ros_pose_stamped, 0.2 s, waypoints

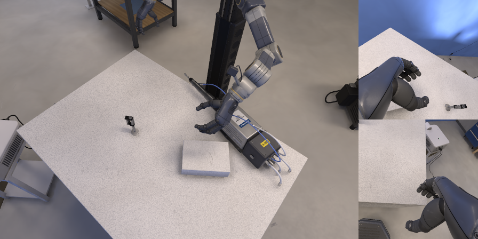R 399 -141 1107, -17 15 -97, 94 -27 -21, 73, tips 15 3 124, 21 91 126, 4 91 125, -13 91 122, -28 91 108. L 650 484 1194, 47 -66 -59, -67 -70 25, 51, tips 15 -14 125, 21 -80 125, 4 -80 125, -12 -81 122, -28 -83 109. Camera 999 768 1849, -37 -41 -83, -75 66 0
right_pose: {position: {x: 0.3991, y: -0.1406, z: 1.1070}, orientation: {x: -0.796, y: -0.595, z: 0.025, w: 0.113}}
right_gripper: {position: 0.0728}
right_thumb: {thumb_x: 0.0147, thumb_y: 0.0031, thumb_z: 0.1242}
right_index: {index_x: 0.0209, index_y: 0.0908, index_z: 0.1255}
right_middle: {middle_x: 0.0035, middle_y: 0.0911, middle_z: 0.1251}
right_ring: {ring_x: -0.0125, ring_y: 0.0912, ring_z: 0.1218}
right_little: {little_x: -0.0276, little_y: 0.0913, little_z: 0.1085}
left_pose: {position: {x: 0.6503, y: 0.4836, z: 1.1944}, orientation: {x: 0.845, y: -0.282, z: 0.366, w: 0.268}}
left_gripper: {position: 0.0511}
left_thumb: {thumb_x: 0.0149, thumb_y: -0.0136, thumb_z: 0.1245}
left_index: {index_x: 0.0211, index_y: -0.0796, index_z: 0.1254}
left_middle: {middle_x: 0.0042, middle_y: -0.0798, middle_z: 0.1252}
left_ring: {ring_x: -0.0124, ring_y: -0.0807, ring_z: 0.1220}
left_little: {little_x: -0.0277, little_y: -0.0827, little_z: 0.1090}

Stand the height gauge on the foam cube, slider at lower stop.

right_pose: {position: {x: 0.3989, y: -0.1776, z: 1.1106}, orientation: {x: -0.803, y: -0.584, z: 0.024, w: 0.113}}
right_gripper: {position: 0.0729}
right_thumb: {thumb_x: 0.0147, thumb_y: 0.0029, thumb_z: 0.1242}
right_index: {index_x: 0.0209, index_y: 0.0909, index_z: 0.1255}
right_ring: {ring_x: -0.0125, ring_y: 0.0914, ring_z: 0.1218}
right_little: {little_x: -0.0279, little_y: 0.0931, little_z: 0.1083}
left_pose: {position: {x: 0.6822, y: 0.4291, z: 1.1709}, orientation: {x: 0.856, y: -0.327, z: 0.328, w: 0.228}}
left_gripper: {position: 0.0518}
left_thumb: {thumb_x: 0.0150, thumb_y: -0.0131, thumb_z: 0.1245}
left_index: {index_x: 0.0211, index_y: -0.0799, index_z: 0.1254}
left_middle: {middle_x: 0.0042, middle_y: -0.0799, middle_z: 0.1249}
left_ring: {ring_x: -0.0125, ring_y: -0.0805, ring_z: 0.1219}
left_little: {little_x: -0.0278, little_y: -0.0828, little_z: 0.1089}
